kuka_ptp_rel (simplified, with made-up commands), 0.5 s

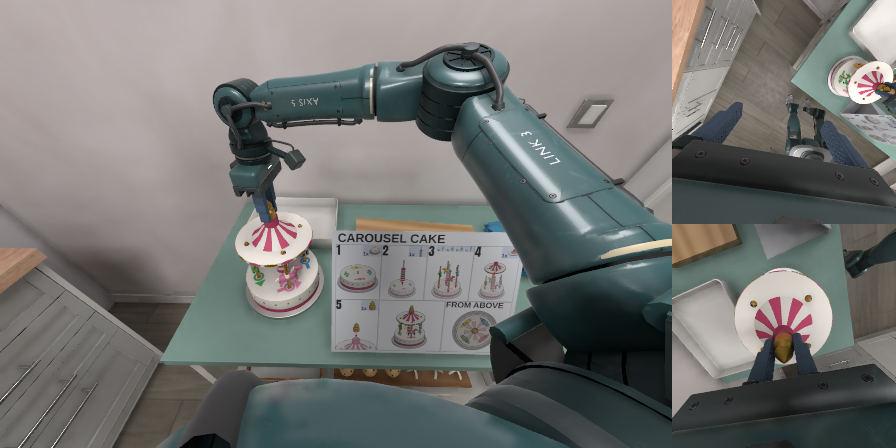R joints 110 13 -107 76 -68 84 -1, 512 -39 261, 0 0 -100, -86 51 0, 26. L joints -30 147 49 61 132 -112 18, 457 315 538, 0 0 -100, 0 -100 0, 110. Torso joints 460. Base. Head -22 41. Camera 107 -32 556, 70 -28 -66, -37 -93 0

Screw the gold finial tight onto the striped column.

R: PTP_REL {A1 4.12, A2 -1.37, A3 -6.88, A4 0.11, A5 6.08, A6 -4.53, A7 57.45}
R: GRIP(21.7)
L: PTP_REL {A1 0.01, A2 -0.08, A3 -0.01, A4 0.26, A5 0.00, A6 0.15, A7 0.13}
SET_torso({t1 1.0})
